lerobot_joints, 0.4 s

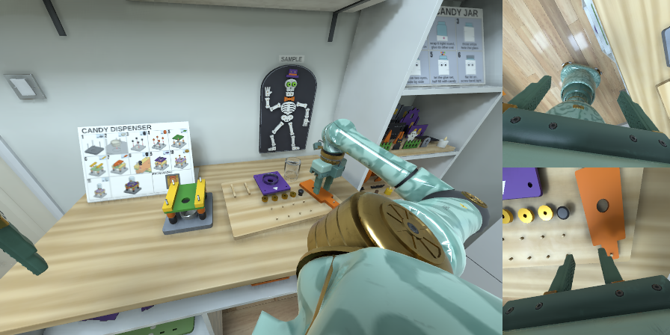R joints 125 132 -95 112 131 -136 63, 165 -619 91, 1 1 -100, -56 -83 -1, 39. L joints 140 15 -100 98 161 -105 111, 411 18 285, 0 0 -100, 0 -100 0, 110. Torso joints 261. Base. Head -60 32. Camera 143 -78 478, 43 -73 -53, -86 -51 0
{"right_j1.pos": 124.7, "right_j2.pos": 132.4, "right_j3.pos": -95.5, "right_j4.pos": 111.6, "right_j5.pos": 130.9, "right_j6.pos": -135.8, "right_j7.pos": 63.5, "right_grip.pos": 35, "left_j1.pos": 140.5, "left_j2.pos": 15.2, "left_j3.pos": -100.2, "left_j4.pos": 97.9, "left_j5.pos": 160.9, "left_j6.pos": -104.9, "left_j7.pos": 111.1, "left_grip.pos": 100, "t1.pos": 260.7, "forward.pos": 0.0, "left.pos": 0.0, "turn_left.pos": 0.0, "pan.pos": -59.5, "tilt.pos": 31.8}

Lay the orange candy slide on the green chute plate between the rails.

{"right_j1.pos": 124.4, "right_j2.pos": 135.9, "right_j3.pos": -93.5, "right_j4.pos": 106.2, "right_j5.pos": 128.6, "right_j6.pos": -136.1, "right_j7.pos": 53.1, "right_grip.pos": 35, "left_j1.pos": 140.4, "left_j2.pos": 15.2, "left_j3.pos": -100.3, "left_j4.pos": 97.8, "left_j5.pos": 160.8, "left_j6.pos": -104.9, "left_j7.pos": 111.1, "left_grip.pos": 100, "t1.pos": 261.7, "forward.pos": 0.0, "left.pos": 0.0, "turn_left.pos": 0.0, "pan.pos": -59.5, "tilt.pos": 31.8}
